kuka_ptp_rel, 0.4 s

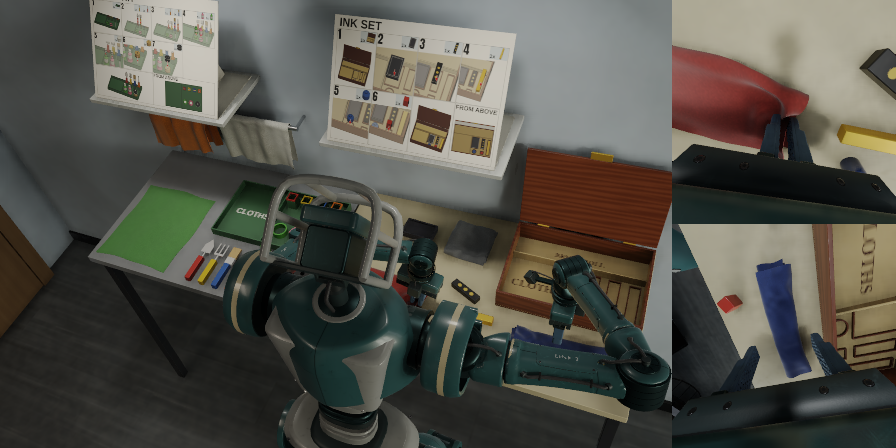R joints 110 86 -124 122 84 -78 -54, 336 -381 112, 0 0 -100, 100 0 0, 73. L joints 57 8 -83 95 57 -101 78, 362 -14 20, 0 14 -99, -9 -99 -14, 12. Torso joints 430. Base. Camera -568 -419 1512, 56 36 -75, 39 -91 -15

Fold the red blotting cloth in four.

L: PTP_REL {A1 0.33, A2 0.40, A3 1.38, A4 1.50, A5 0.71, A6 -0.20, A7 0.48}
L: GRIP(22.9)
